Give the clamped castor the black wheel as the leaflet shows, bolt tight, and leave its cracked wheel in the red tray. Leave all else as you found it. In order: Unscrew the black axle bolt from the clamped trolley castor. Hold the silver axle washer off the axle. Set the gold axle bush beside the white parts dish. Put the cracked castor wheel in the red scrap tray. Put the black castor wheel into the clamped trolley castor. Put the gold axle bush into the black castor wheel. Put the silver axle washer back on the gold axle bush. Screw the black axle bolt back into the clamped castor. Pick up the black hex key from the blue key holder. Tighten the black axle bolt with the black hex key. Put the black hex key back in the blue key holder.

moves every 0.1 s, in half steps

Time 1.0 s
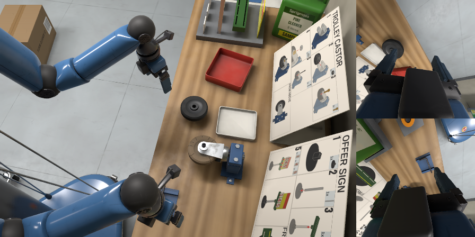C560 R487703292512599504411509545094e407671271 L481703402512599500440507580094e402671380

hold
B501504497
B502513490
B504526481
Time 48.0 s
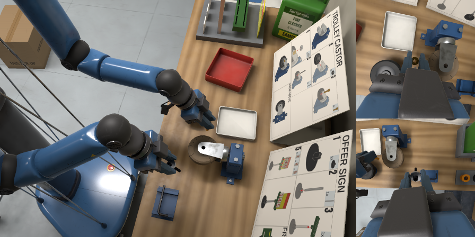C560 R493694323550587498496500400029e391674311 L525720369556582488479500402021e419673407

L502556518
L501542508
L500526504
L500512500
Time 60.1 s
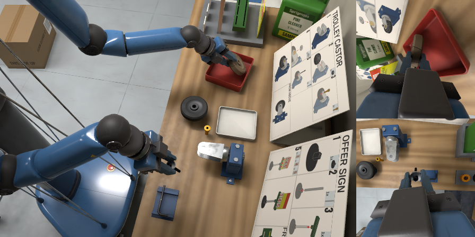C560 R493694322550587498496500400029e391674311 L549724441570570513431571488027e431670419

L500502500498500500540
L502498502500500500540
L500498500500500500538
L500498500500500500500
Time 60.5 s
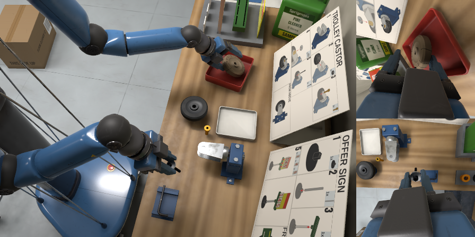C560 R493694322550587498496500400029e391674311 L549725441570571512430571488084e431670420

hold
hold
L498500500500500502500
L498504500498500504500
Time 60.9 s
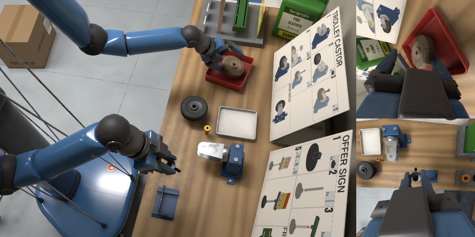C560 R493694322550587498496500400029e391674311 L549725441569571512430570488094e431670420

L498508500499500508500
L498512500499500512500
L498514498497500514500
L496512498498500516500
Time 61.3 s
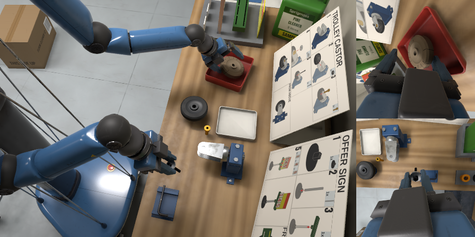C560 R493694322550587498496500400029e391674311 L549728441562578511423563487094e434669420

L490504499497500514500
L486492497497500510500
L476474497
L467460495500500502500
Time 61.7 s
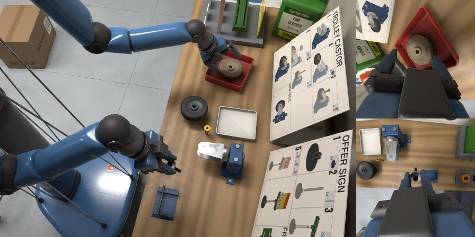C560 R494694322550587498496500400029e391674311 L545725440557582510420558486094e434669420

L463452496
L465450494
L475462495
L486476497
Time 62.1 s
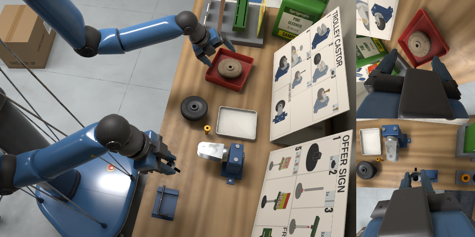C560 R493694322550587498496500400029e391674311 L538716439557582510420558486094e427671419

L492490499
L498496500
hold
hold
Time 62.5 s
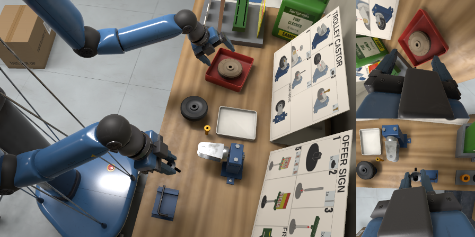C560 R493694322550587498496500400029e391674311 L538715439557582510419558486094e426672419

L486502497504492498460
L469504495508484495460
L444510488515474492460
L424512482523466486500
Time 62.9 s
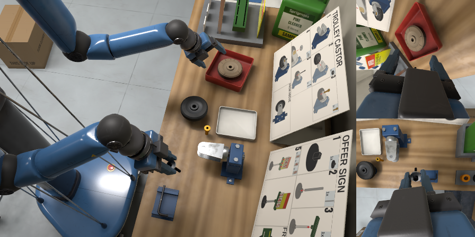C560 R494694322550587498496500400029e391674311 L529716437558578526425563479075e418674416

L413514473528466477469
L410514461529472471500
L416518446529486465500
L425520435526500461500
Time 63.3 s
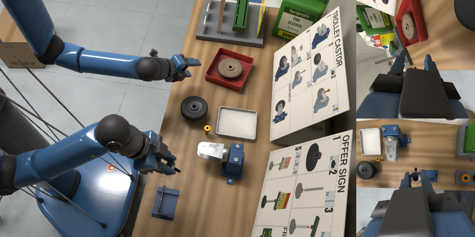C560 R493694322550587498496500400029e391674311 L510720427567555550445582484051e396675415

L432522427522516458500
L435524420518528456500
L443524411510540457500
L454524406502548460500
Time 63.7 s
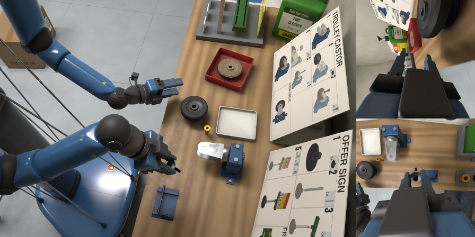C560 R493694322550587498496500400029e391674311 L497724409590524535473596502051e384673424

L472524406494548464500
L491524410489544473500
L503520429490532483500
L507512453493520491500
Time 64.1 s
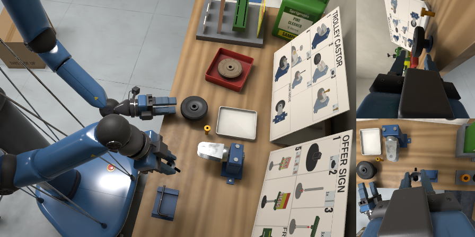C560 R493694322550587498496500400029e391674311 L495729392599508508492600501051e387673425

L506506477495510494500
L501502494498504498500
hold
hold
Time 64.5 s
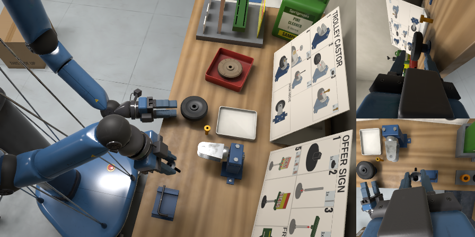C560 R493694322550587498496500400029e391674311 L495729391600507505493600500051e388674424

hold
hold
L506500499
L510500501
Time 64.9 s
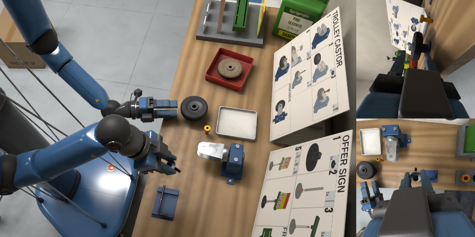C560 R493694322550587498496500400029e391674311 L496729391600507505493600500051e388674424

L518500502
L524500502
L526500501
L526500501
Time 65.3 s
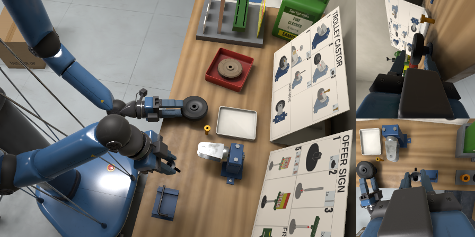C560 R493694322550587498496500400029e391674311 L501729391600507505493600500051e390674421

L520500502
L512500501
hold
L500500500
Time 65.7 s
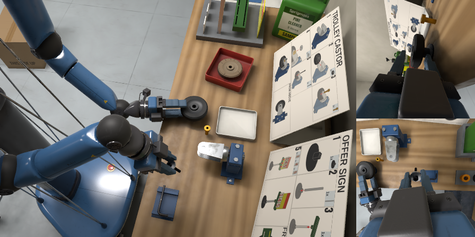C560 R493694322550587498496500400029e391674311 L504730391600507505493600500051e392675420

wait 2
L500500500500500500460
L500500500500500500460
L500500502500500500460
hold
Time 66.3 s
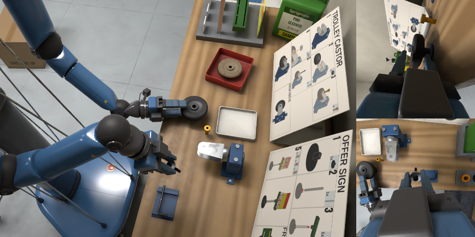C560 R493694322550587498496500400029e391674311 L504730391600507505493600500040e392675420

L500498500500500500460
L500498500500500500467
hold
hold
L498496498500500498500
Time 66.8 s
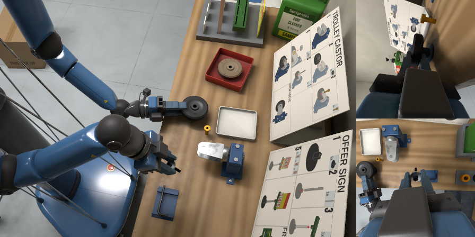C560 R493694322550587498496500400029e391674311 L504730391600507505493600500024e392675420

L498490498502500496500
L497480492501500492500
L496470480499502490500
L489468457499508492500
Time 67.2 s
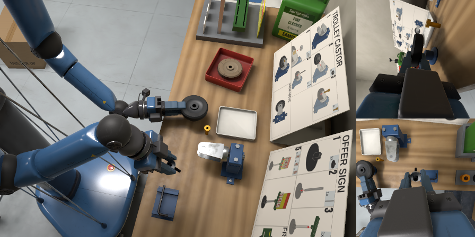C560 R493694322550587498496500400029e391674311 L503725388600502504498600500024e392674420

L483476433501512494500
L484484419502514496500
L487492415500516498500
L494498420500518500500
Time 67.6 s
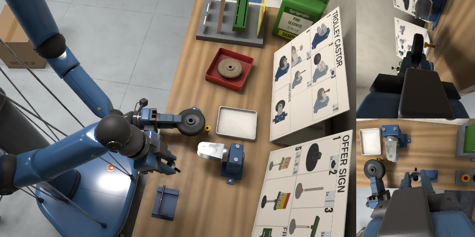C560 R493694322550587498496500400029e391674311 L500723371600500493500600500024e395675420

L503500431500518500500
L510498445500516500500
L513498452500514500500
L510498463500512500500
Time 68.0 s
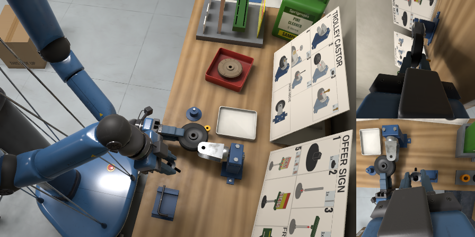C560 R493694322550587498496500400029e391674311 L502723359598501482499600500024e399675417

L507498475500508498500
L505498487
hold
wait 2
L502498498
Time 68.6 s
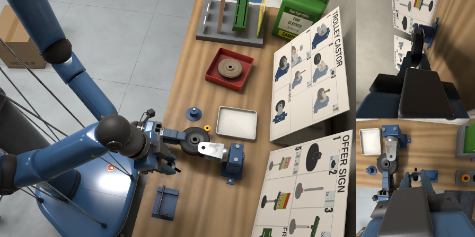C560 R493694322550587498496500400029e391674311 L503723357598500479500600500024e401675415

L505500493
L509500489
L511498487
L509498489
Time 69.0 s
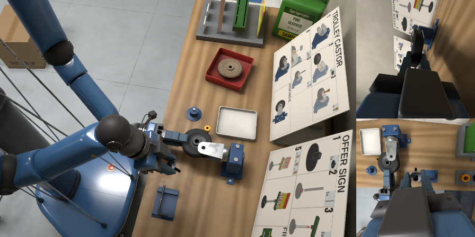C560 R493694322550587498496500400029e391674311 L505723354598500480500600500024e403675413

L505498493
hold
hold
hold
hold
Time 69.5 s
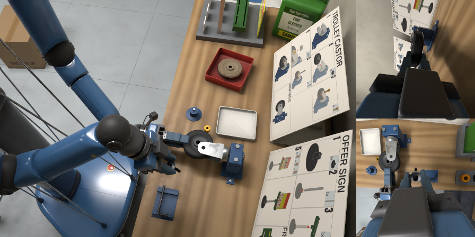C560 R493694322550587498496500400029e391674311 L506723354598500479500600500024e403675412

L503500494
L507500489498500498500
L512498483
L516498478
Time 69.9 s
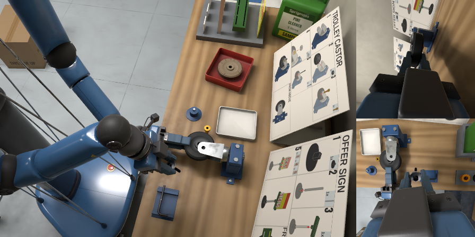C560 R493694322550587498496500400029e391674311 L507723352598499480500600500024e406675410

L514498480
L509498487
hold
L500498500
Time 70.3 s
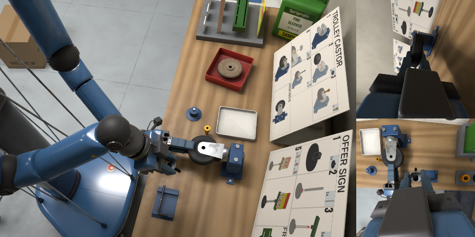C560 R493694322550587498496500400029e391674311 L510723348598500479500600500024e408675407

hold
hold
L500500500500500500518
hold
hold
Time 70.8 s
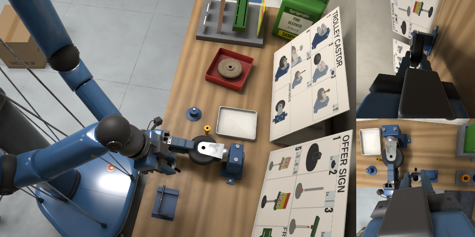C560 R493694322550587498496500400029e391674311 L510723348598500479500600500035e408675407

hold
hold
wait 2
L492500501
L482500504
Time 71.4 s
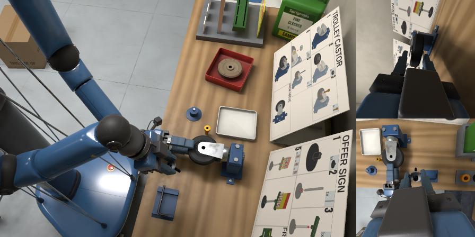C560 R493694322550587498496500400029e391674311 L509723348598500479500600500042e408675407

L469498511498498502500
L460496518494496505500
L461496530483488512500
L470496543472478519500
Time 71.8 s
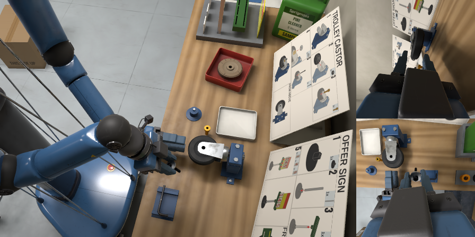C560 R493694322550587498496500400029e391674311 L502722353599503484496600493042e402675413

L485496554461468530500
L498496559452460539500
L513498551448458544500
L524502542444458546500
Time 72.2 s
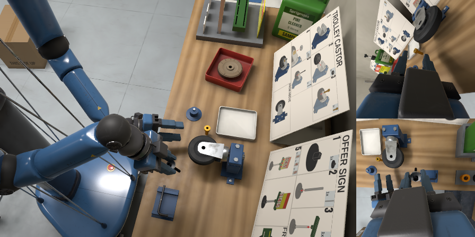C560 R493694322550587498496500400029e391674311 L501722365596529506477587457042e398675419

L535504529442460544500
L542506522442462544500
L548504515440466544500
L547502511438470545500
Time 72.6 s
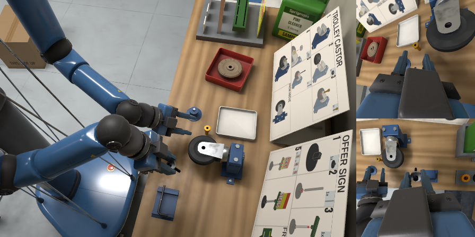C560 R493694322550587498496500400029e391674311 L510722370577562510471549418042e403675413

L543500510440476540500
L539498506445482534500
L528498503458488524500
L518498502473494515500
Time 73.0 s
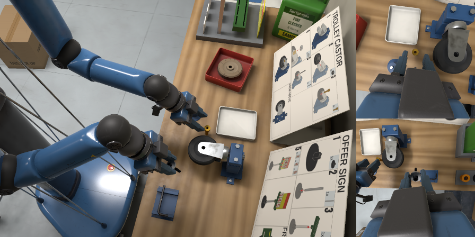C560 R493694322550587498496500400029e391674311 L518722371559581491478506403042e411675410

L508498501487498507500
hold
hold
hold
hold
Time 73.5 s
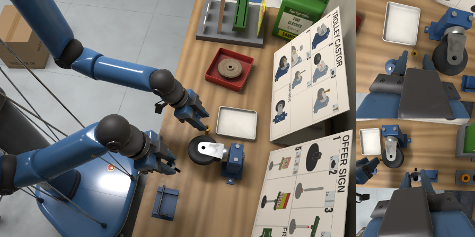C560 R493694322550587498496500400029e391674311 L519722372556582487478499402042e413674410

hold
L498502500
hold
hold
hold
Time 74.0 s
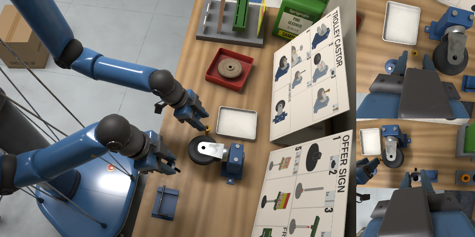C560 R493694322550587498496500400029e391674311 L519722372556582487478500402042e412674410

L504506500
L508512497500498500500
L516520496
L520526496
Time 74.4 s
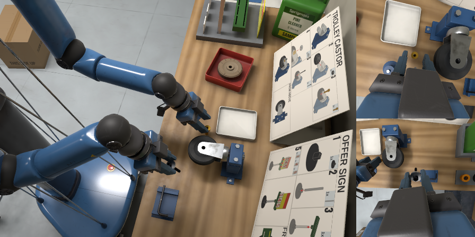C560 R493694322550587498496500400029e391674311 L522726371556582488479500402042e414674409

L520526496
L516522496
L510516499
L506508499
